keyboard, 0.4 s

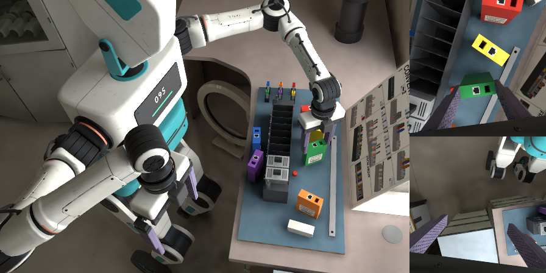R -146 726 352, 0 100 0, 48 0 88, 128. L 248 1030 740, 0 100 0, 95 0 30, 69. Base. Camera 1138, -9 78 62, 99 11 0

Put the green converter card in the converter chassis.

L> a4 r76 w9 e1 x14
